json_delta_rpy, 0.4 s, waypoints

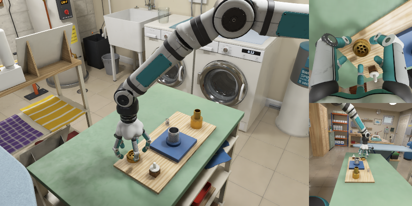R 694 189 60, 0 0 -100, -100 9 0, 78, tips 0 -47 147, 45 -14 147, 28 38 147, -28 38 147, -46 -15 147. Base. Camera 267 775 730, 40 -74 -54, -88 -47 -2

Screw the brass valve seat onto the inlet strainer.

{"arm": {"position": {"x": -2.6, "y": -1.0, "z": -18.7}, "grip": 0.39, "thumb": {"thumb_x": 0.0, "thumb_y": 8.8, "thumb_z": 0.0}, "index": {"index_x": -7.4, "index_y": 2.0, "index_z": 0.0}, "middle": {"middle_x": -4.6, "middle_y": -6.2, "middle_z": 0.0}, "ring": {"ring_x": 4.6, "ring_y": -7.2, "ring_z": 0.0}, "little": {"little_x": 7.3, "little_y": 2.7, "little_z": -0.1}}, "base": {"forward": 0.2, "left": 0.1, "turn_left": 0.0}}
